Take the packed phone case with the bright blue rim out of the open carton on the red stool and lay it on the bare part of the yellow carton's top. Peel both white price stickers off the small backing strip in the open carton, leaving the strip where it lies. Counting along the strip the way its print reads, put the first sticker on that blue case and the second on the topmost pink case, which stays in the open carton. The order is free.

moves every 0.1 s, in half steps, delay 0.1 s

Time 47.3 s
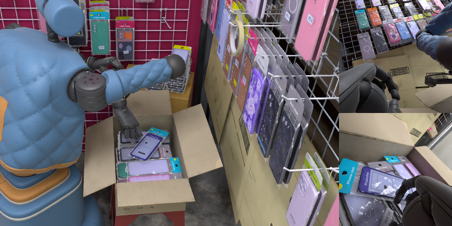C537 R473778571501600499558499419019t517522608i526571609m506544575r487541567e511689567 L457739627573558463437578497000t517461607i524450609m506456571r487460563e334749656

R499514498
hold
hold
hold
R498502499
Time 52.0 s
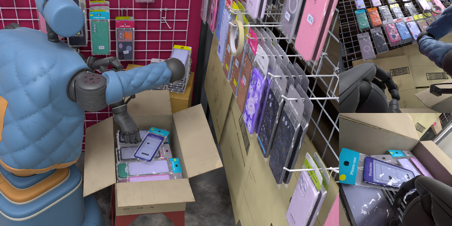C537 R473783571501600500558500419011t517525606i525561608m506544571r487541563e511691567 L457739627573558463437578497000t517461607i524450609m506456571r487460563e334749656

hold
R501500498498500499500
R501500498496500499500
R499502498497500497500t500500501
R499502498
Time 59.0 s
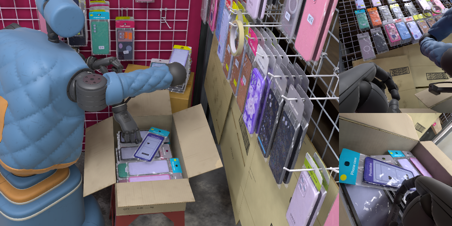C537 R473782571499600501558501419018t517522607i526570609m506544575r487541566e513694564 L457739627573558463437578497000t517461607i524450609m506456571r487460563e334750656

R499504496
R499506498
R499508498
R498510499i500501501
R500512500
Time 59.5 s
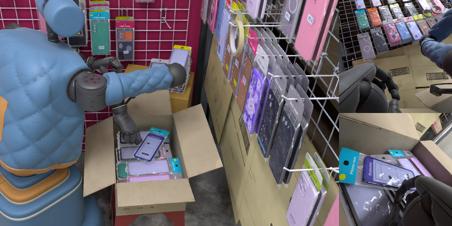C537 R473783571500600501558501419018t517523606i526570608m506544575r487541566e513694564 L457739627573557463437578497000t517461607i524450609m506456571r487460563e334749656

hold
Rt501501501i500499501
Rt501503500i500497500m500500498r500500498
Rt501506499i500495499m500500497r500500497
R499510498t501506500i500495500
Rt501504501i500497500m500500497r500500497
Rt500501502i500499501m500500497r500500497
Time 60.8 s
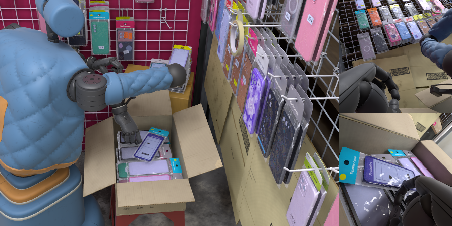C537 R473784571500600502558501419011t518527605i526566607m506544569r487541562e513695564 L457739627573557463437578497000t517461607i524450609m506456571r487460563e334749656

R498510499498500499500
Ri500499501
hold
hold
R499510498498500499500
hold
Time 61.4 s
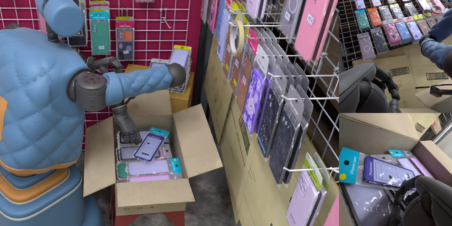C537 R473783571500600501558501419010t518528606i526566607m506544569r487541562e512695564 L457739627573557463437578497000t517461607i524450609m506456571r487460563e334750656

hold
R498512499498500501500
hold
hold
hold
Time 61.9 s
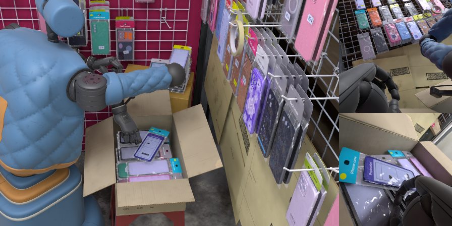C537 R473784571501600500558500419010t518528605i526566607m506544569r487541562e512695565 L457739627573557463437578497000t517461607i524450609m506456571r487460563e334749656

R501512498498500499500
hold
R499510498496500499500
hold
R499510498496500499500
R499510498496500499500
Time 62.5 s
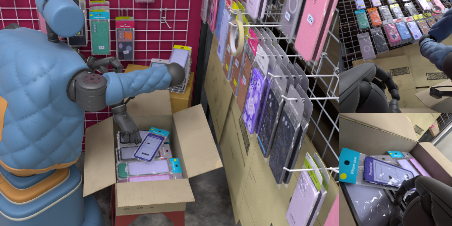C537 R473783571502600498558497419010t518528605i526567608m506544569r487541562e511695566 L457739627573557463437578497000t517461607i524450609m506456571r487460563e334750656

R499510498496500499500
R499510498496500499500
R499510498496500499500
R499510498496500499500
R499510498496500499500
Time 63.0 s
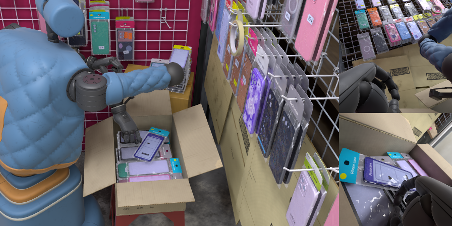C537 R473783571503600496558495419010t518529605i526567608m506544569r487541562e511696567 L457739627573557463437578497000t517461607i524450609m506456571r487460563e334750656

R499510498497500497500
hold
R501510498496500499500
R501508498494500498500
Rt500499503
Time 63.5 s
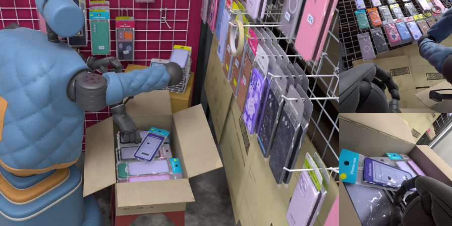C537 R473783571505600494558493419010t518529605i526567608m506544569r487541562e510696568 L457739627573557463437578497000t517461607i524450609m506456571r487460563e334750656

R499510498496500499500
R499510498
R499510498497500497500
R499510498495500497500
hold
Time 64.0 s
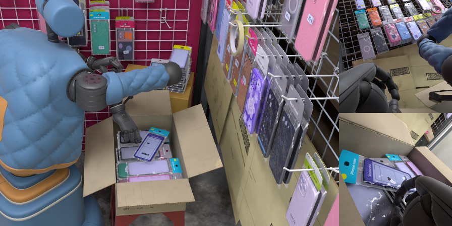C537 R473783571507599492558490419009t518529605i526567609m506544569r487541562e509696569 L457739627573557463437578497000t517461607i524450609m506456571r487460563e334750656

R499510498496500499500
R499510498494500498500
R499510498495500497500
R499510498495500497500
Ri500497499
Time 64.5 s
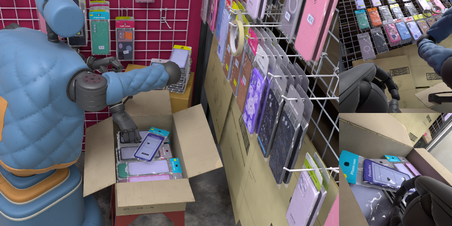C537 R473783571508599491558488419009t518530605i526567609m506544569r487541562e508697570 L457739627573557463437578497000t517461607i524450609m506456571r487460563e334750656

Rt500499502e496520501
R499510498496500499500
hold
R501510496497500497500
hold
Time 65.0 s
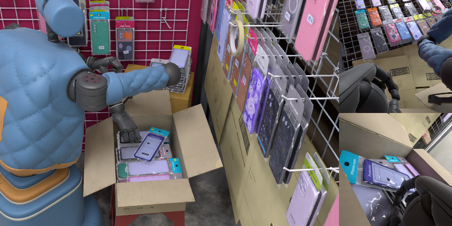C537 R473783571508599490558487419009t518530605i526567609m506544569r487541562e508698570 L457739627573557463437578497000t517461607i524450609m506456571r487460563e334750656

hold
R499510498
hold
hold
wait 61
R499510498496500499500
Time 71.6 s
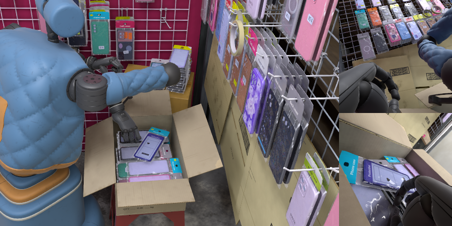C537 R473783571509599489558486419007t518531605i526566609m506544569r487541562e508698570 L457739627573557463437578497000t517461607i524450609m506456571r487460563e334750656

hold
R499508498496500499500
hold
R498508499495500497500
hold
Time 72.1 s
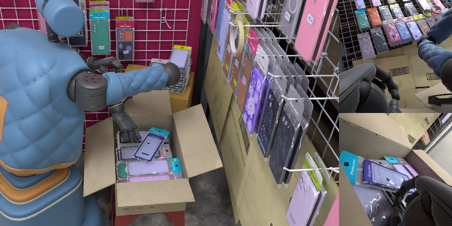C537 R473783571509599488558485420007t518531605i526566609m506544569r487541562e508698570 L457739627573558463437578497000t517461607i524450609m506456571r487460563e334750656

R499510498497500497500
R501510498497500497500
hold
R498510499495500497500
hold
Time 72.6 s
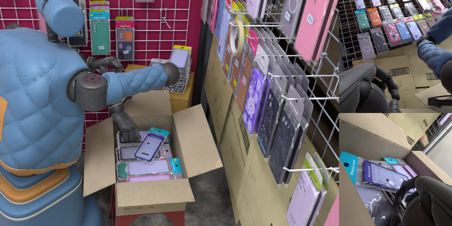C537 R473783571511599487557483420007t518531605i526566609m506544569r487541562e507698571 L457739627573557463437578497000t517461607i524450609m506456571r487460563e334750656

R499510498495500497500
R499510498
R499510498495500497500t500498502i500498500
hold
R498510499494500498500
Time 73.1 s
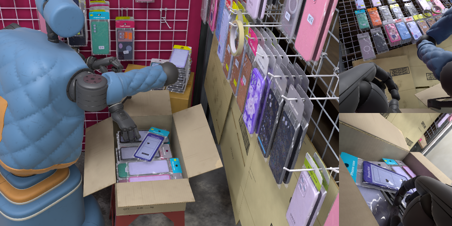C537 R473782571512598485557481420007t518531606i526566609m506544569r487541562e506699572 L457739627573557463437578497000t517461607i524450609m506456571r487460563e334750656

Rt500499501i500497499
R499510498497500497500
hold
hold
hold
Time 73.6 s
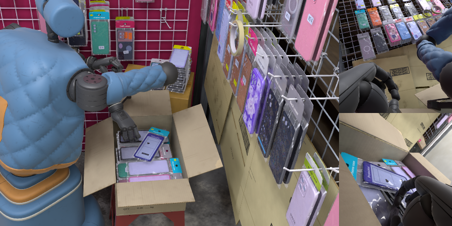C537 R473782572512598484557480420007t518531606i526566609m506544569r487541562e506699573 L457739627573557463437578497000t517461607i524450609m506456571r487460563e334750656

R499510498495500497500
hold
R499510498495500497500
Rt500499501
R499510498495500497500
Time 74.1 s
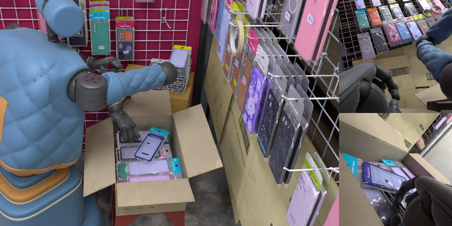C537 R472782572513598483556478420006t517532606i526564609m506544569r487541562e505699574 L457739627573557463437578497000t517461607i524450609m506456571r487460563e334750656

hold
R499510498495500497500
R499510498493500496500
Rt500500501i500497500
R499510498495500497500
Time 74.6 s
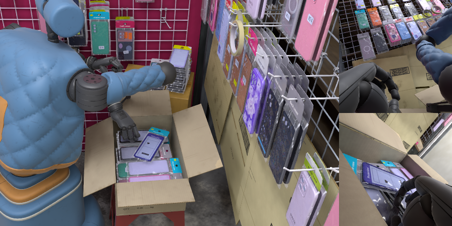C537 R472782572515597480556475421005t517532606i526564608m506544569r487541562e504699574 L457739627573557463437578497000t517461607i524450609m506456571r487460563e334750656

R499510498495500497500
R499510498495498497500
R501510498495498497500
R501510498495500497500
R499510496495500497500
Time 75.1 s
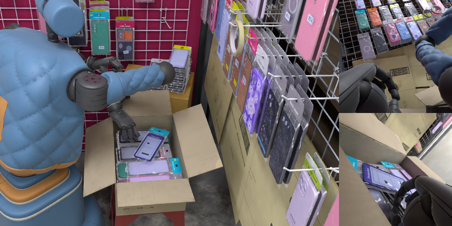C537 R472782572516596479556473422005t517533606i525564609m506544569r487541562e503700575 L457739627573557463437578497000t517461607i524450609m506456571r487460563e334750656

Ri500498499
hold
Ri500498499
hold
hold
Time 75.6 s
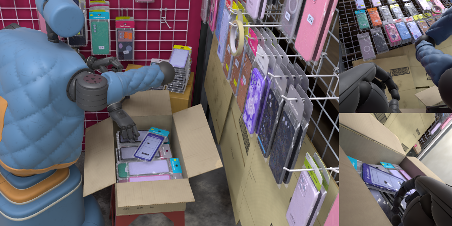C537 R472782572517596478556472422004t517533606i525563609m506544569r487541562e503700576 L457739627573557463437578497000t517461607i524450609m506456571r487460563e334750656

hold
hold
hold
hold
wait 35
Ri500497499m500500499
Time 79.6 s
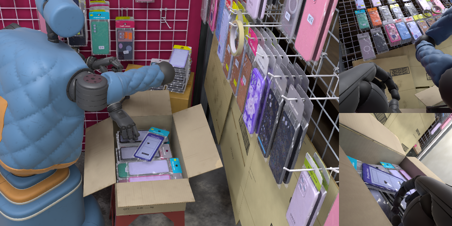C537 R472782572517596478556472422004t517533606i525563609m506544569r487541562e503700576 L457739627573557463437578497000t517461607i524450609m506456571r487460563e334750656

R501512498498500499500t501501500i500496498m500500498r500500498
R501512498500500500500m500500497r500500497
Rt501500500i500497499m500500497
R501510498500500500500m500501498r500501498
R501510496t501500500i500499501
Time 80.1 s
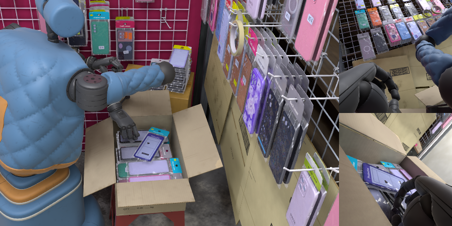C537 R472782572516596479556474422001t517534605i525560606m506544566r487541559e503700575 L457739627573557463437578497000t517461607i524450609m506456571r487460563e334750656

R501510496500500500500t501501501i500498500
Ri500497500m500500499
Rt501502501r500500499
R501508496498502499500i500497500m500500498r500501499
Rt501502501r500501499
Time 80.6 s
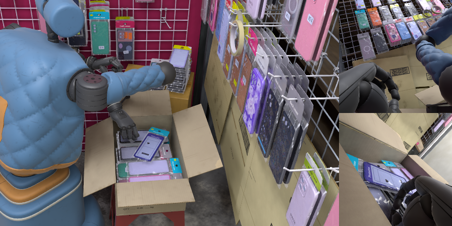C537 R472782572515597481557476421000t517536605i525558607m506545565r487542558e504700575 L457739627573557463437578497000t517461607i524450609m506456571r487460563e334750656

R502508494499500498500t501502500i500498500
Rt501503500i500498500r500500499
R501508496m500500501r500499500
R501498498500500500500m500500502r500499501
Ri500499500
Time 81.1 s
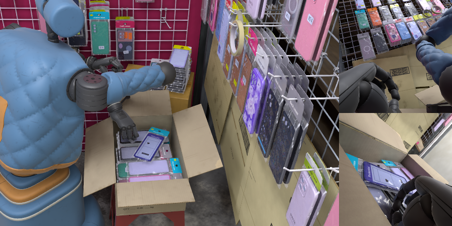C537 R472782572514597481557477421000t518539606i525555607m506545564r487542557e504699574 L457739627573557463437578496000t517461607i524450609m506456571r487460563e334750656

Rt500502500i500498500
hold
Rm500500499
Ri500499500m500499500
hold
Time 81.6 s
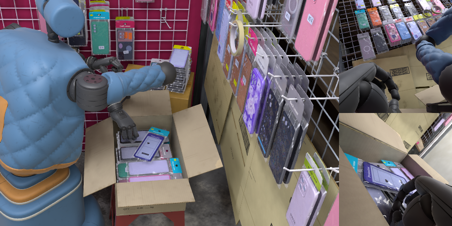C537 R472782572514597481556476421000t518540606i525553607m506545565r487542558e504700574 L457739627573557463437578497000t517461607i524450609m506456571r487460563e334750655

R501504498t500501500m500500501r500500501
R501508498i500498499
R501508498
R501508496t501502500
R501508496501500502500m500500499r500500499
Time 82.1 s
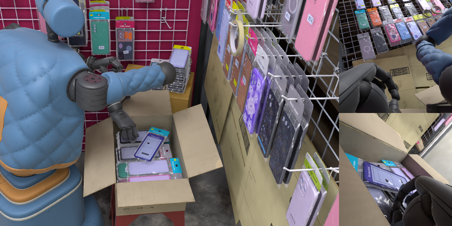C537 R472782572514597481556477421000t517541605i525553607m506544566r487542559e504700574 L457739627573557463437578497000t517461607i524450609m506456571r487460563e334750655

Rm500500498
R499506498500500500500i500497499r500501498
R499506498500500500500
R501506496502500501500
R501506496
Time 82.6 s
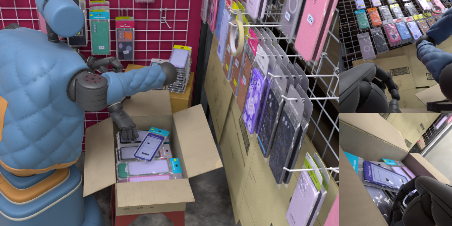C537 R472783572513598483557479420000t518541606i525553607m506544564r486543557e505699574 L457739627573557463437578497000t517461607i524450609m506456571r487460563e334750656

R501506498501500502500
hold
hold
R501502496502500501500
R501498496505500503500
